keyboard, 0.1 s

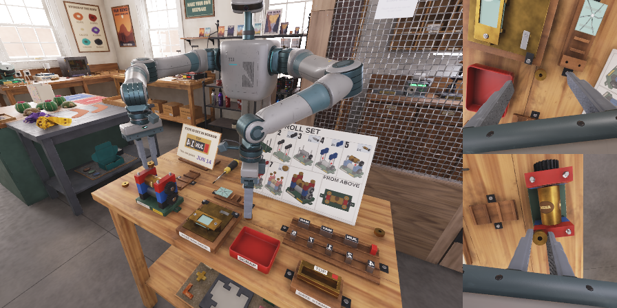R -311 394 686, 0 100 1, -72 0 -69, 26. L 53 463 544, 0 100 -1, 12 1 99, 104. Base. Camera 538, 0 46 89, 100 1 0

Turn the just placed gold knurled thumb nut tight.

R> e12 x26
